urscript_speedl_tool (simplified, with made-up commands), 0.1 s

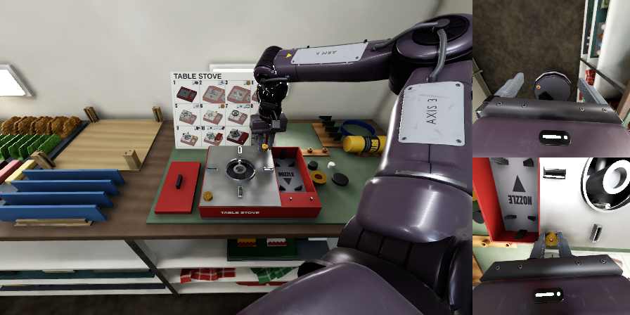R 103 437 524, 0 100 0, -99 0 -14, 24. L -538 377 -102, 0 100 0, 16 0 99, 110. Base. Head -36 43. Camera 539, 0 68 73, 100 0 0

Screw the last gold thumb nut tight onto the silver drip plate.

right: speedl(in_tool([0.000, 0.000, 0.000, 0.00, 0.00, 0.00]), a=5)
right: rq_move(166)
left: speedl(in_tool([0.000, 0.000, 0.000, 0.00, 0.00, 0.00]), a=5)
left: rq_move(0)
set_base([0.000, 0.000, 0.00])
set_head([0.00, 0.00])
